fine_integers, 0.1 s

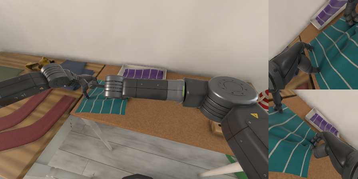R 511 150 14, 2 0 -100, 100 -2 2, 11, tips 17 47 117, 23 78 125, 6 68 122, -10 40 59, -21 40 53. L 527 348 14, 1 1 -100, -99 14 -1, 78, tips 15 -3 124, 23 -100 126, 7 -93 125, -10 -40 66, -21 -39 59. Base. Head 12 36. Camera 181 20 453, 66 16 -73, 20 -98 -4
51084,14995,1362,22366,21897,171,1084,1742,4683,11704,2344,7779,12478,578,6755,12194,-953,4021,5862,-2104,3967,5312,52679,34824,1421,-20528,23604,-75,7823,1467,-316,12387,2335,-9951,12621,652,-9326,12503,-971,-3997,6599,-2129,-3917,5944,0,0,0,2017,6207

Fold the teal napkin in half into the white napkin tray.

50863,15017,997,22395,21948,0,0,1742,5342,11511,2246,6503,12291,578,6094,12102,-955,4091,5713,-2065,3975,5242,52512,34928,1024,-20610,23640,45,6705,1567,-1665,12437,2335,-9851,12671,653,-8723,12504,-975,-3953,6524,-2081,-3948,5924,2,-9,1,2004,6200
